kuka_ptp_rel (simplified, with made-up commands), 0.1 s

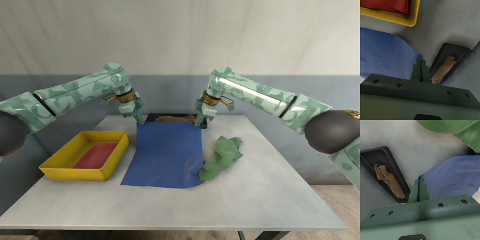R joints 110 20 -82 65 123 -98 -15, 676 -78 949, 18 27 -94, -98 0 -19, 2. L joints 113 28 -85 63 128 -103 -23, 687 177 951, 17 -20 -96, 99 0 17, 2. Torso joints 188. Base. Head 0 32. Camera 226 0 1243, 85 0 -52, 0 -100 0

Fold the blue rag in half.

R: PTP_REL {A1 0.11, A2 0.45, A3 -0.04, A4 1.07, A5 0.09, A6 -0.04, A7 0.67}
R: GRIP(2.2)
L: PTP_REL {A1 0.14, A2 0.51, A3 -0.06, A4 1.11, A5 0.12, A6 -0.04, A7 0.64}
L: GRIP(0.0)
